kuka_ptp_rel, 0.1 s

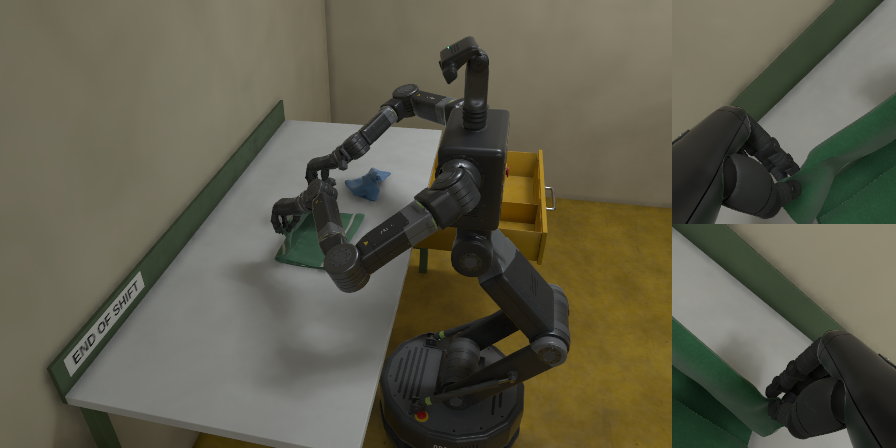R joints 83 44 -97 114 26 -65 83, 533 -135 922, 26 2 -97, 96 8 26, 0, tips 15 36 124, 24 49 125, 3 48 126, -13 47 122, -28 49 109. L joints 60 39 -67 109 25 -69 58, 546 109 921, 25 -4 -97, -95 18 -25, 2, tips 14 -32 125, 21 -48 125, 4 -50 126, -13 -47 122, -28 -49 110. Torso joints 299. Base. Camera -85 1486 1932, 26 -79 -56, -96 -29 -5

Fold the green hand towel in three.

R: PTP_REL {A1 -1.92, A2 1.10, A3 -0.58, A4 3.44, A5 -4.01, A6 -2.03, A7 2.19}
L: PTP_REL {A1 -2.26, A2 1.36, A3 -0.26, A4 3.02, A5 -2.63, A6 -0.07, A7 1.63}
L: GRIP(0.0)
